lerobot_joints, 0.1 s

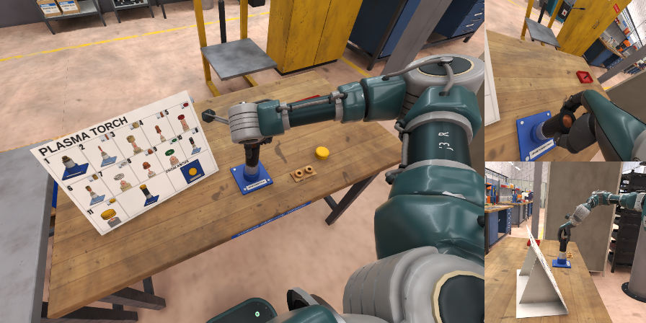R joints 93 56 -111 120 48 -88 117, 504 -236 161, 1 0 -100, 69 -72 0, 37, tips 15 20 124, 24 72 126, 6 72 125, -10 42 56, -22 41 51. Torso joints 766. Base. Head -24 53. Camera 122 -34 660, 55 -24 -80, -40 -92 0
{"j1.pos": 93.3, "j2.pos": 55.8, "j3.pos": -111.0, "j4.pos": 119.5, "j5.pos": 47.6, "j6.pos": -88.2, "j7.pos": 116.6, "grip.pos": 38, "thumb_x.pos": 15.0, "thumb_y.pos": 20.1, "thumb_z.pos": 124.3, "index_x.pos": 23.7, "index_y.pos": 71.8, "index_z.pos": 125.6, "middle_x.pos": 6.3, "middle_y.pos": 72.0, "middle_z.pos": 125.2, "ring_x.pos": -10.4, "ring_y.pos": 41.9, "ring_z.pos": 56.2, "little_x.pos": -21.9, "little_y.pos": 41.5, "little_z.pos": 51.3, "t1.pos": 766.5, "forward.pos": 0.0, "left.pos": 0.0, "turn_left.pos": 0.0, "pan.pos": -23.7, "tilt.pos": 52.6}

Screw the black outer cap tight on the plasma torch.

{"j1.pos": 91.3, "j2.pos": 49.8, "j3.pos": -107.8, "j4.pos": 113.8, "j5.pos": 55.6, "j6.pos": -99.4, "j7.pos": 132.0, "grip.pos": 23, "thumb_x.pos": 16.8, "thumb_y.pos": 41.5, "thumb_z.pos": 119.2, "index_x.pos": 22.1, "index_y.pos": 60.5, "index_z.pos": 123.2, "middle_x.pos": 5.4, "middle_y.pos": 61.9, "middle_z.pos": 122.1, "ring_x.pos": -10.6, "ring_y.pos": 42.1, "ring_z.pos": 56.1, "little_x.pos": -21.5, "little_y.pos": 41.5, "little_z.pos": 51.1, "t1.pos": 766.3, "forward.pos": 0.1, "left.pos": 0.0, "turn_left.pos": 0.0, "pan.pos": -23.6, "tilt.pos": 52.6}
